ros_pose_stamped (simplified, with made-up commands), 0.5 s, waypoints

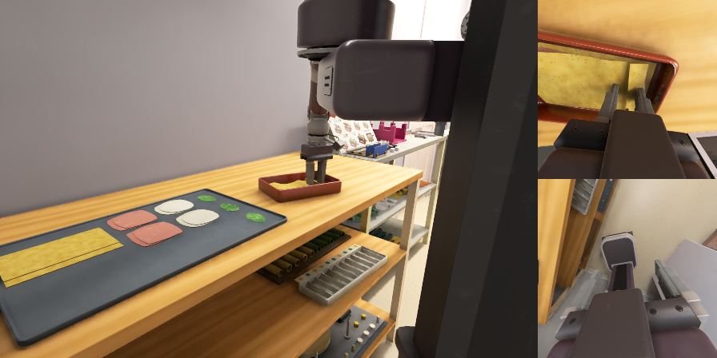R 321 -139 1098, 0 0 -100, 0 -100 0, 94. L 586 162 889, 0 -1 -100, 50 -87 1, 32. Base. Camera -437 267 1195, 96 5 -29, 5 -100 2
right_pose: {position: {x: 0.3214, y: -0.1394, z: 1.0977}, orientation: {x: 1.000, y: 0.000, z: -0.001, w: 0.000}}
right_gripper: {position: 0.0940}
left_pose: {position: {x: 0.5865, y: 0.1624, z: 0.8895}, orientation: {x: 0.966, y: 0.257, z: -0.001, w: 0.004}}
left_gripper: {position: 0.0318}
base: {forward: 0.0000, left: 0.0000, turn_left: 0.000}

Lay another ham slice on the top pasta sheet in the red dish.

right_pose: {position: {x: 0.3215, y: -0.1395, z: 1.0977}, orientation: {x: 1.000, y: 0.000, z: -0.001, w: 0.000}}
left_pose: {position: {x: 0.5487, y: 0.2015, z: 0.9456}, orientation: {x: 0.961, y: 0.276, z: -0.002, w: 0.000}}
